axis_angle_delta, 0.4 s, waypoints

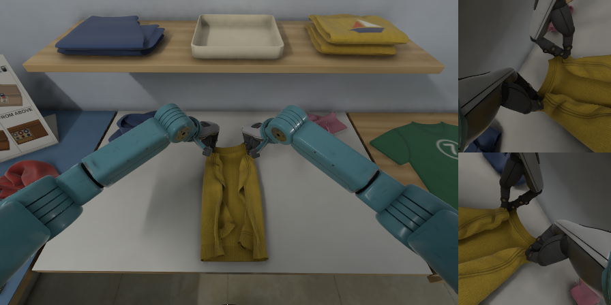R 585 -70 52, 3 -1 -100, 88 47 2, 0, tips 14 40 124, 22 44 123, 5 51 126. L 590 59 53, 3 0 -100, -88 48 -3, 0, tips 14 -37 125, 20 -49 125, 4 -49 126. Base. Head 0 50. Camera 144 0 564, 65 0 -76, 0 -100 0

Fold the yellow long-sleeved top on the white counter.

right position: -3.1 0.0 3.5; rotation: 0.22 0.97 0.07 2.0; gripper: 0.1; thumb: 0.4 2.3 -1.0; index: -0.3 -0.9 -0.5; middle: 0.0 -0.8 -0.4
left position: -3.1 0.0 3.6; rotation: 0.03 0.97 0.23 1.4; thumb: 0.4 -2.6 -1.0; index: 0.0 1.5 -0.6; middle: 0.1 0.7 -0.4
base: 0.1 0.0 0.0
head: 0.0 -0.1
